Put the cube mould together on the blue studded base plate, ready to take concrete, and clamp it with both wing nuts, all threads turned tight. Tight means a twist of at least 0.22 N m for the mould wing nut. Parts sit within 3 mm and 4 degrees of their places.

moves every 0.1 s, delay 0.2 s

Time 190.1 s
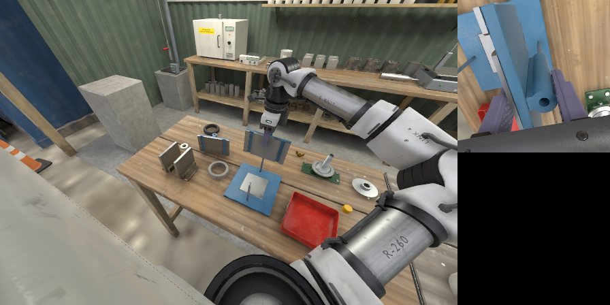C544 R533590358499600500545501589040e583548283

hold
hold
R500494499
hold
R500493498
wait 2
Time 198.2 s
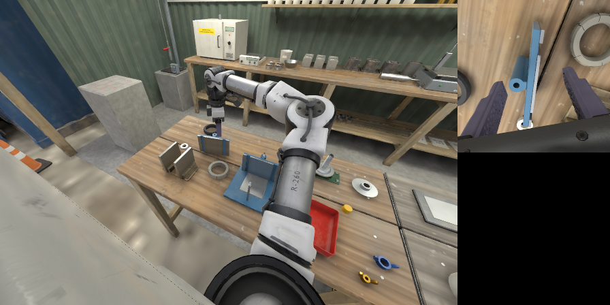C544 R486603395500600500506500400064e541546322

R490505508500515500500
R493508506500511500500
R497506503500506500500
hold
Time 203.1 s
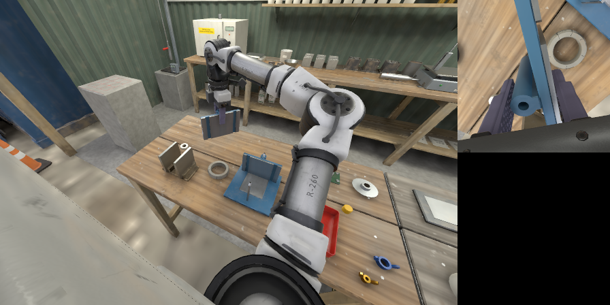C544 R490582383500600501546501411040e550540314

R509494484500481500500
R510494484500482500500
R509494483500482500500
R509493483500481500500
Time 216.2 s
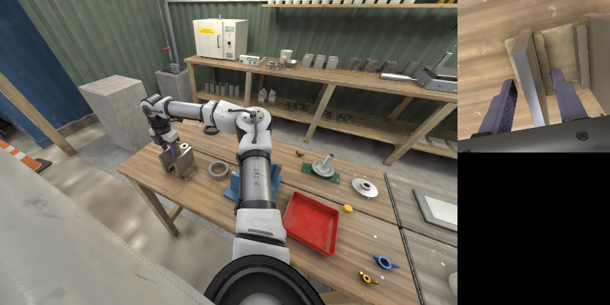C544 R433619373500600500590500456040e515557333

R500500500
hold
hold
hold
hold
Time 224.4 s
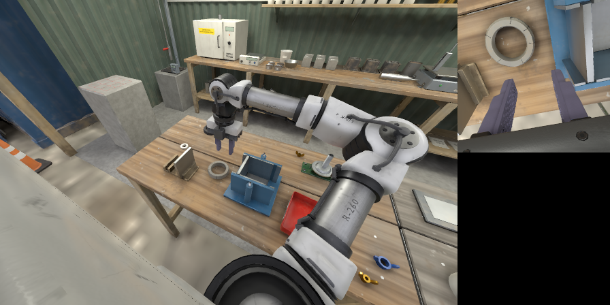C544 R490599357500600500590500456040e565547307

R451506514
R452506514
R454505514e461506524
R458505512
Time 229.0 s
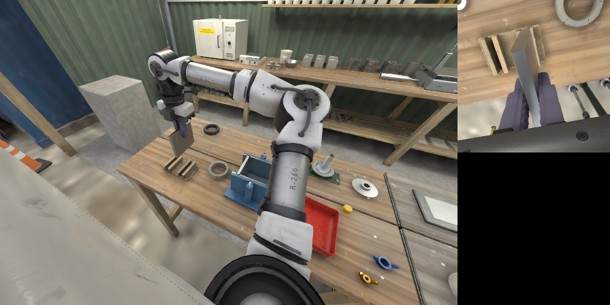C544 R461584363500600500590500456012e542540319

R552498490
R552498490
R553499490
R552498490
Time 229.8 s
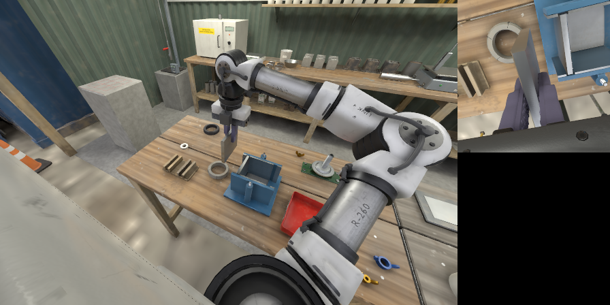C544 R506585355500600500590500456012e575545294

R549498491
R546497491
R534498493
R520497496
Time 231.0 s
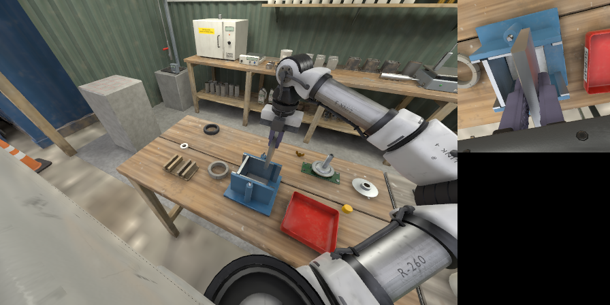C544 R537585349500600500590500456012e587550276

R503503481
R504504475
R504504476e507499477
R502506483e504494480
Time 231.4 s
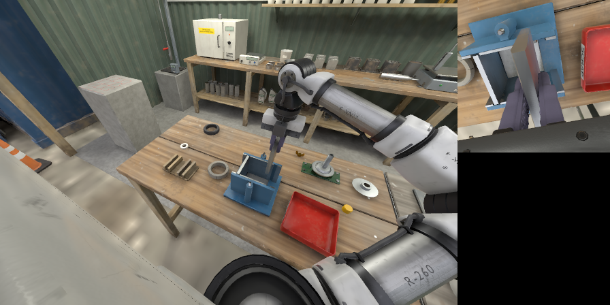C544 R538587344500600500590500456012e588551273

R501508491e501492487
R500508497e501496493
R500507499
R500506500
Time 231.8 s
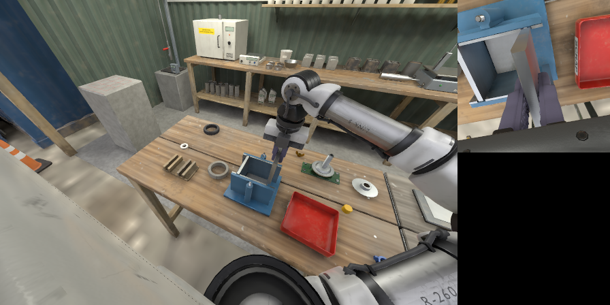C544 R539592337500600500590500456012e590550265

R499505500
R499502500
R500499499
hold
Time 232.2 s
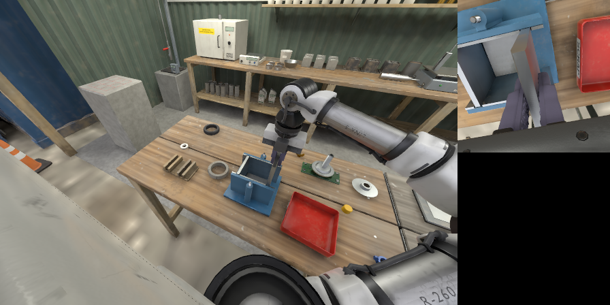C544 R539595338500600500590499456012e591551265

hold
R500506500
R500516500
R499524500
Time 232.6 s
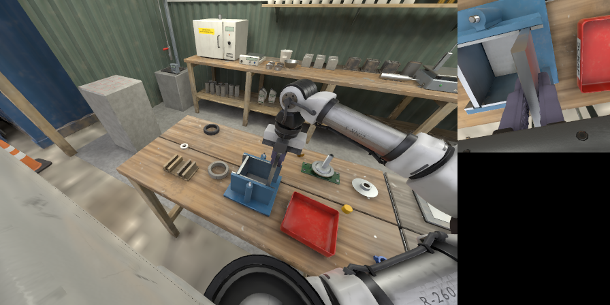C544 R539596337500600500590500456012e591551264

R499526499500500501500
R499527499
R499526499
R499521500
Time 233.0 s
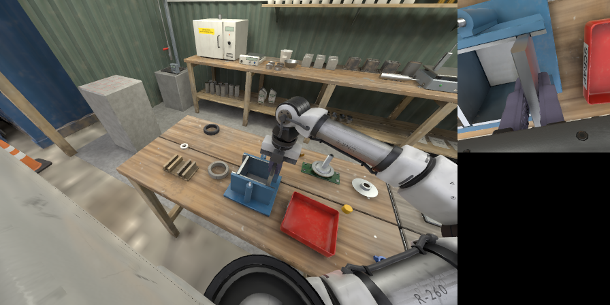C544 R539609338500600500590500455012e592558264

R499514500
R499509499
R499506499
R499502500
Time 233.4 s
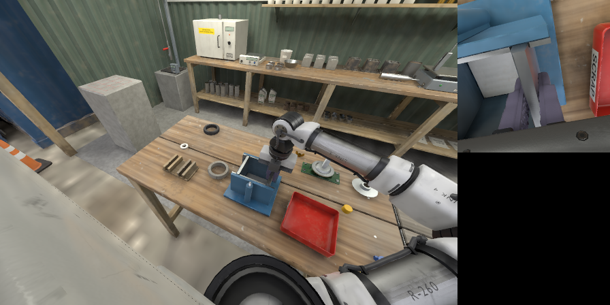C544 R539617338500600499590499455012e593561265

R499499500
hold
hold
R500500500500500501521
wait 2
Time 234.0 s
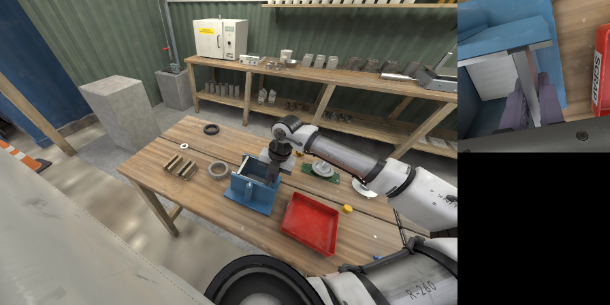C544 R539619338500600500590499455012e593562265

hold
R499500500500500500500
hold
hold
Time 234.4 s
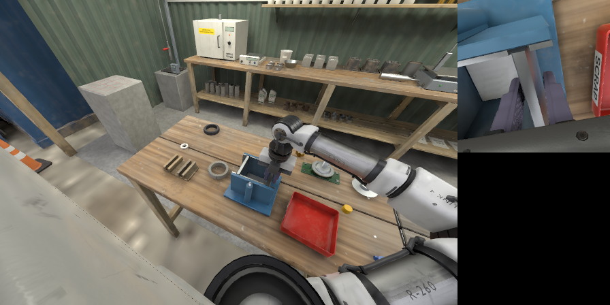C544 R539619338500600500589500455033e593562265

hold
R501488500
R501475500
R501465499
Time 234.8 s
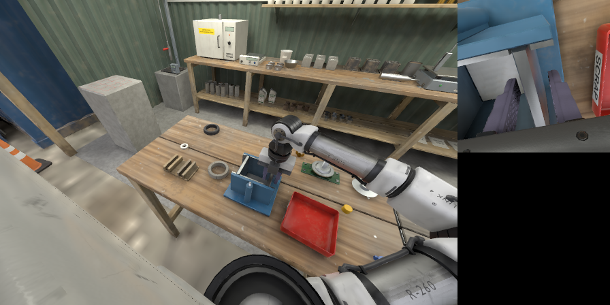C544 R539617338500600500590500455033e593561265

R502461498500499500511e497485497
R508463491500495500500e500490488
R514470482500490500500
R519483474500485500500
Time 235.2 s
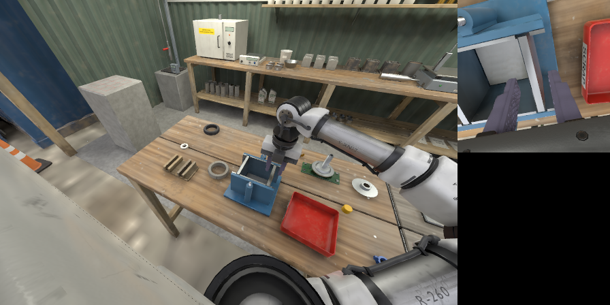C544 R539604337500600500590500457033e592556264

R522495470500482500500e505503461
R524502469500481500500e503501456
R524503469500482500500e501503456
R523503469500482500500e498500455
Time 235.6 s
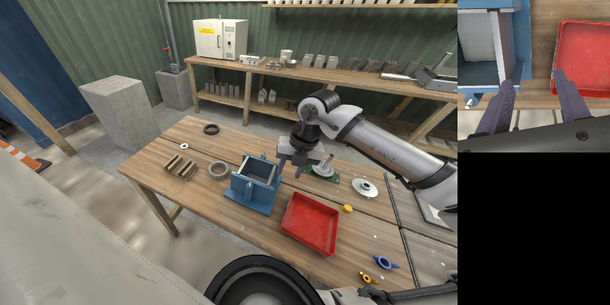C544 R548597325500600500598500478044e594556251

R524503469500481500500e496503456
R524503468500481500500e494505457
R524504468500482500500e490502457
R524504469500482500500e489504458
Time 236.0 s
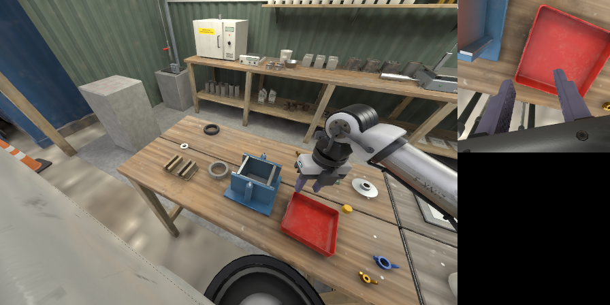C544 R558599312500600500600500506044e593557232

R523503469500481499500e487504460
R523503469500481499500e485503460
R524503469500482500500e481498460
R524503469500482500500e480499463
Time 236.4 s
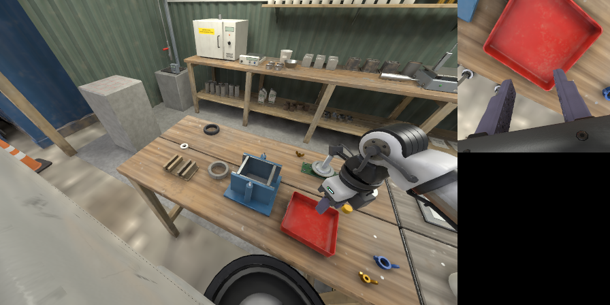C544 R570601296500600500593500536044e587559209

R524503469500481500500e481504467
R524504469500481500500e479502467
R524504469500481499500e479503471
R524504469500481499500e480505474
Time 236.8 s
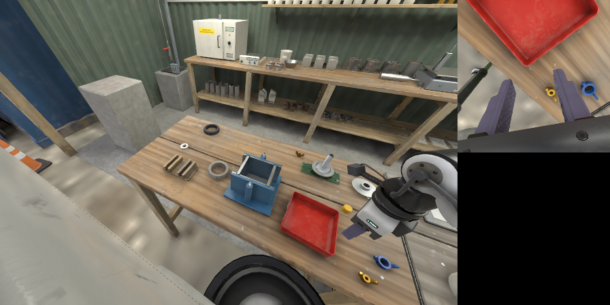C544 R579602285499600500582500558044e581560197

R523507470500482500500e479501476
R520518473500484500500e482507479
R516529478500487499500
R510537488500492499500
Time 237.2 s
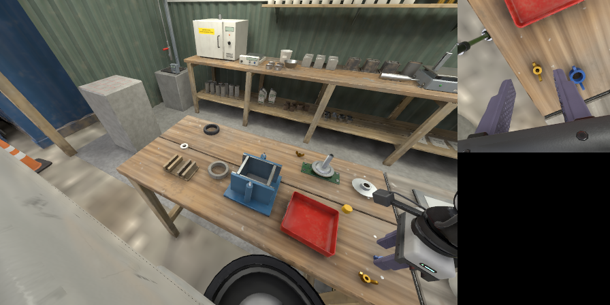C544 R589605271499600501564500577044e571561185

R503539496
R500533500
R500523501
R500512500
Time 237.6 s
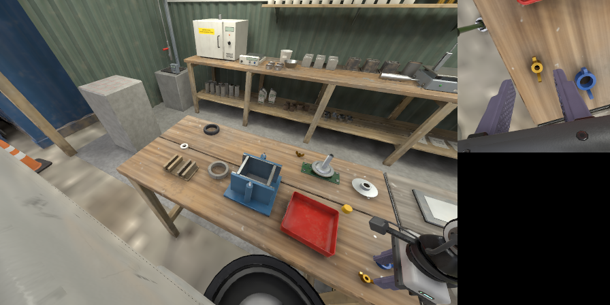C544 R592621267500600500556500583044e568570179

R500504500500500500500
hold
hold
R504508498500499500500
R508517497
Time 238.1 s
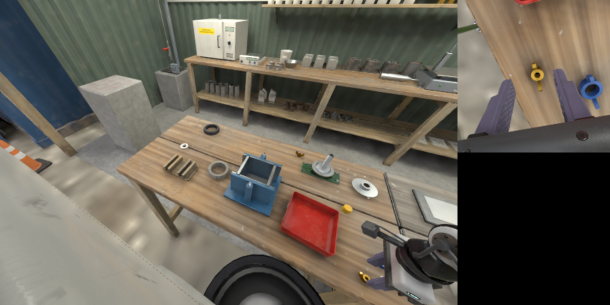C544 R592625267500600500556500583044e568573179

R507522497500499500500
R504523498500499500500
R502521499
R501517500
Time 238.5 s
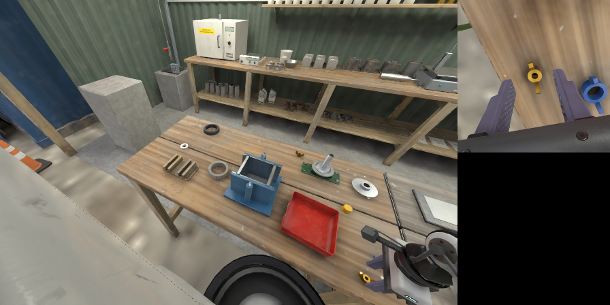C544 R595632266500600500554500584044e568577179

R500509500
hold
R500500500
R500500500500500500460
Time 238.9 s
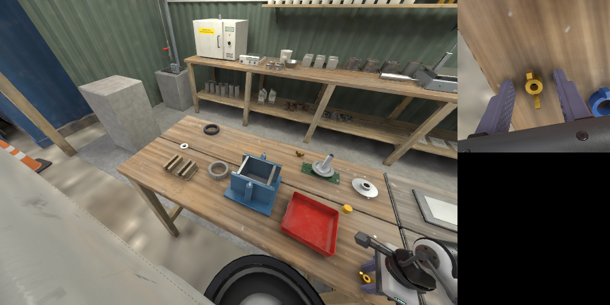C544 R595638265500600500554500584044e568579179

R500500500500500500460
R500500500500500500460
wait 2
R500500500500500500467
hold
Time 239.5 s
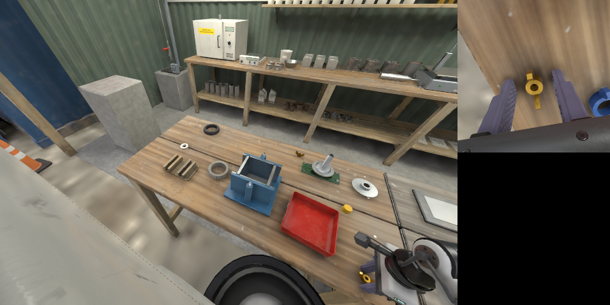C544 R595638265500600500554500584033e568579179

hold
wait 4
R500488500
R500475500
R500465499
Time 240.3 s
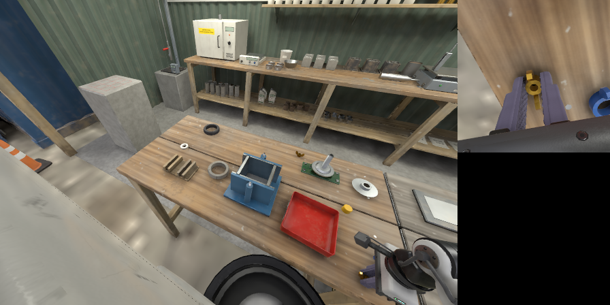C544 R595638265500600500554500584016e568578179

R501459499
R501456500
R500456500
R500456500499500500500
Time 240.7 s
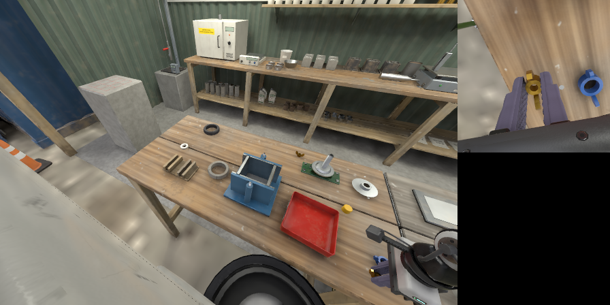C544 R595624265500600500554500584016e568572179

R499457503499499500500
R494462512500498500500
R487470523500496500500e506467517
R481483535500494500500e512467525
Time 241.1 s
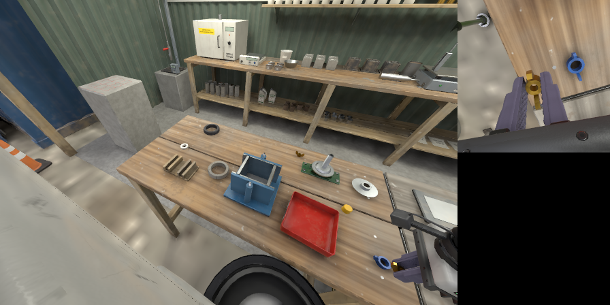C544 R595603267500600500553500585016e569560182

R476495544500492500500e521479534
R475502547500491501500e529497538
R475503546500491501500e529500542
R475503546501492500500
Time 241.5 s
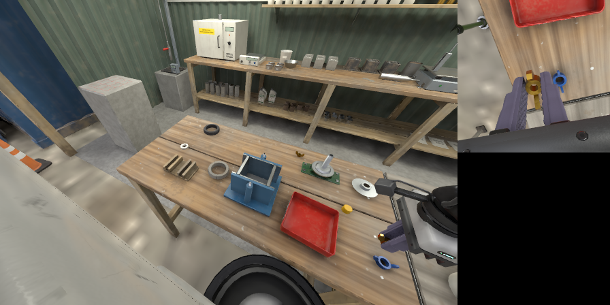C544 R587597280500600500546500589016e574551191

R473502546501492500500
R471502544500491500500
R468502541500491500500
R462502537501491500500
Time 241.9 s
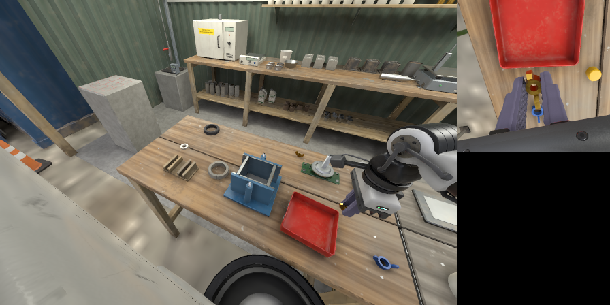C544 R575598303500600500533500594016e587548216

R458502532501491500500
R454502525500491500500e507499543
R451502519500491501500
R449502513500491501500e504506541
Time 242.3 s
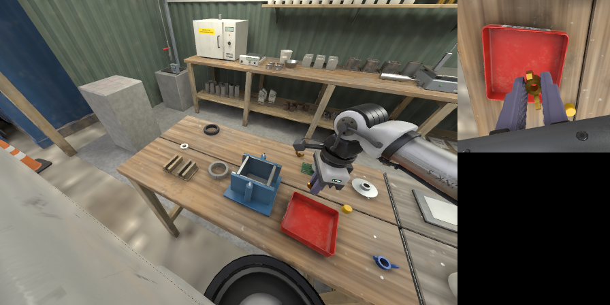C544 R558599318501600500520500598016e590545235

R448502509500491500500e504509543
R450502507500492500500e499504543
R454501506500493500500e495495538
R466501504500494501500e494494527
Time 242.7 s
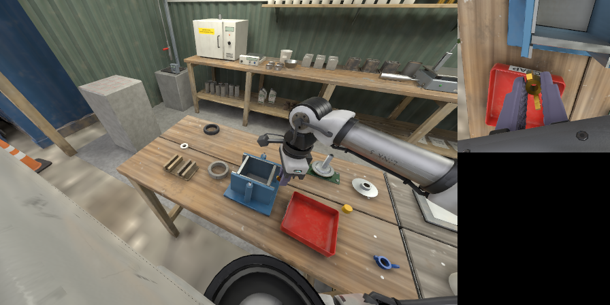C544 R539600323500600500508500600016e591547249

R479500502500496501500
R489500501
R493500501500499500500
hold
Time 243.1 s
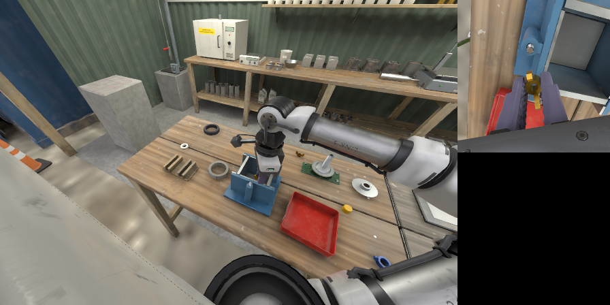C544 R524600325500600500499500600016e589545262

R499500500
R500500500
hold
hold
R491502501e501509511
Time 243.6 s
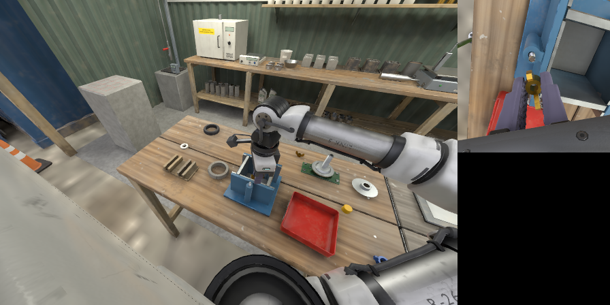C544 R521600325500600500499500600016e588544264

R484505501e500516522
R486509501e500513518
R494511501
R498511500
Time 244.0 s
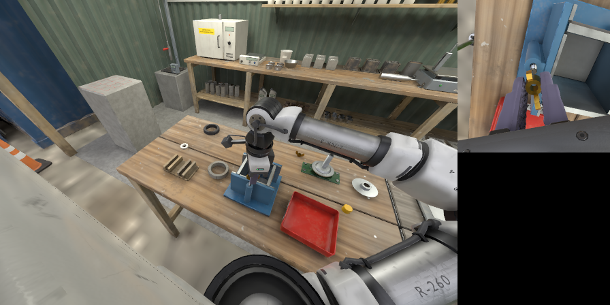C544 R517602325500600499499501600016e588548268

R500509500
R500505500
hold
hold
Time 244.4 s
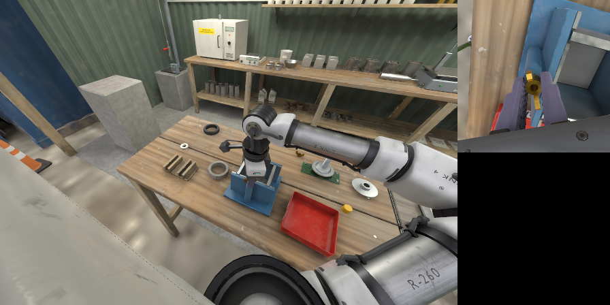C544 R516606326500600500499500600016e589550271

R500503500
R500506500
R500505500
R500502500500504500500
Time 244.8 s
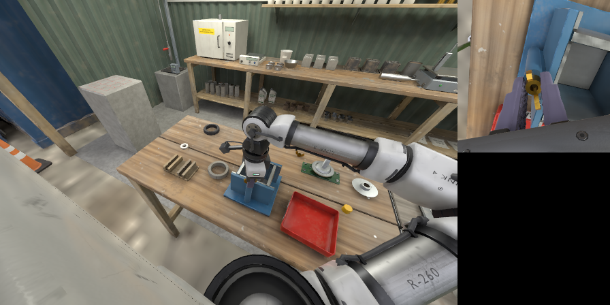C544 R516607325500600500499500600016e589550271

R500501500500523500500
R500501500500544500500e498492497
R500501500499554500500e499495498
R500501500499556500500e500500500
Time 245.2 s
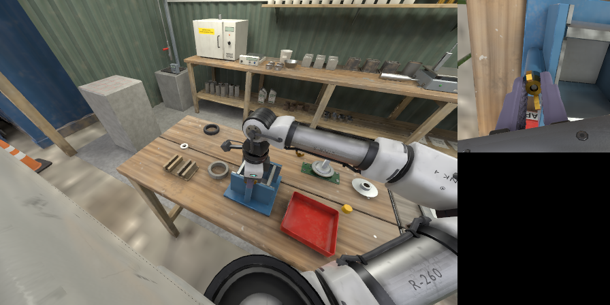C544 R517608326500600500531500595016e588548270

R500501500499556500500e499499500
R500501500499556500500e500501501
R500501500499556500500e500499500
R500501500499552500528e502506502
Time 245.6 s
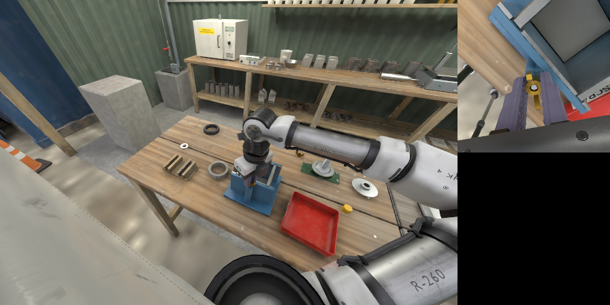C544 R517608326500600500586500551016e588548270

R500501500499533500500e502509503
hold
R500501500500502500500
hold
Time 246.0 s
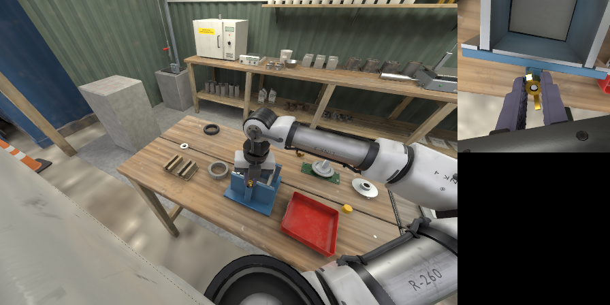C544 R517608326500600500600500493016e589549270

R500500500
hold
hold
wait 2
R505501509500495500500
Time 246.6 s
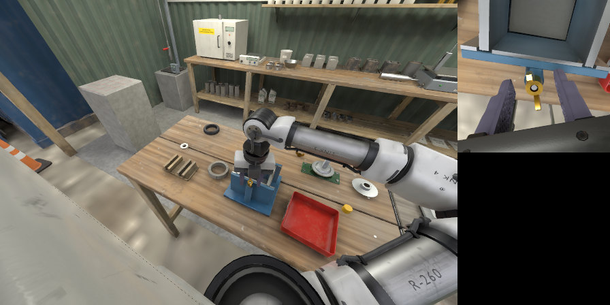C544 R517608326500600500600500493044e589550270

R511502518500491500500
R516502517500489500500
R519501511500489500500
R520500501500489500500
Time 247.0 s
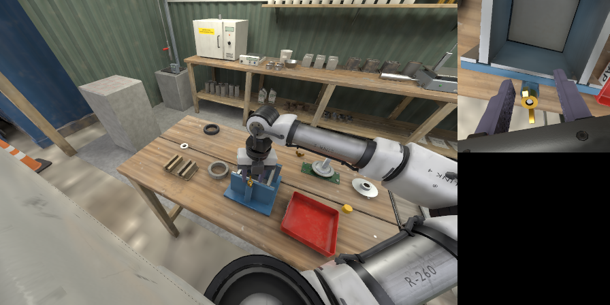C544 R521608331500600500600500503044e589552271

R519500493500489500500
R513500487501489500500
R506500484501489500500
R499500482500489499500
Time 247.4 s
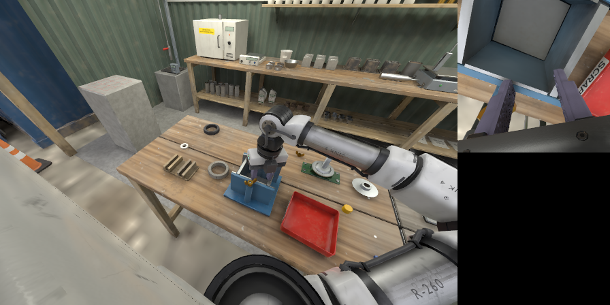C544 R528609330500600500598500518045e591555267

R493500482499489500500
R486499487500489500500
R480500494500490500500
R479500504499489500500
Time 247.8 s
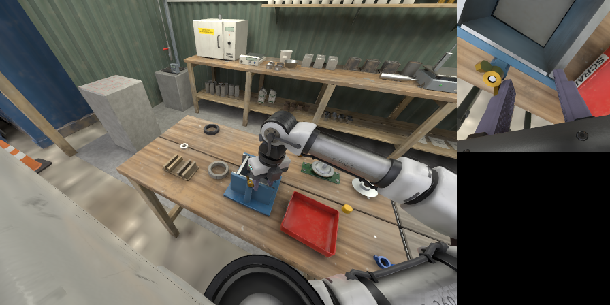C544 R527608323500600500594500533044e593557261

R481500514499489500500
R485500520500489500500
R489500521501489501500
R498500522500489501500
